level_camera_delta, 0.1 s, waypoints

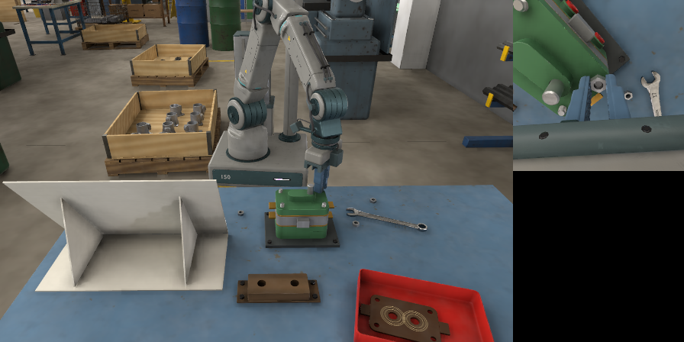R 163 512 790, 0 100 0, 61 0 80, 16. Base. Camera 635, -1 51 86, 100 1 0

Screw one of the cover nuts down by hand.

R500501500500499500510 B499500500
